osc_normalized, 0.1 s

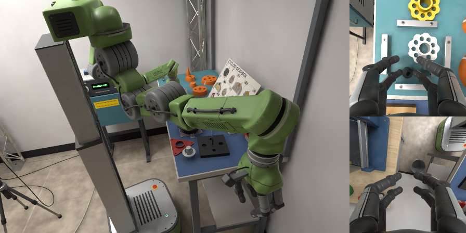R 261 -716 279, 0 0 -100, 0 100 0, 25, tips 18 -20 146, 18 21 146, -18 21 146, -18 -20 147. L 466 363 29, 8 36 -93, 97 -23 0, 35, tips 18 26 147, 18 -25 147, -18 -19 149, -18 19 149. Base. Camera 9 -951 759, 27 79 -56, 92 -38 -11

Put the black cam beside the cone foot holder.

[0.000, 0.000, 0.000, 0.000, 0.000, 0.000, 0.61, 0.000, 0.000, 0.000, 0.000, 0.000, 0.000, 0.000, 0.000, 0.000, 0.000, 0.000, 0.000, 0.000, 0.000, 0.000, 0.000, 0.000, 0.000, 0.44, 0.000, 0.000, 0.000, 0.000, 0.000, 0.000, 0.000, 0.000, 0.000, 0.000, 0.000, 0.000, 0.000, 0.000, 0.000]
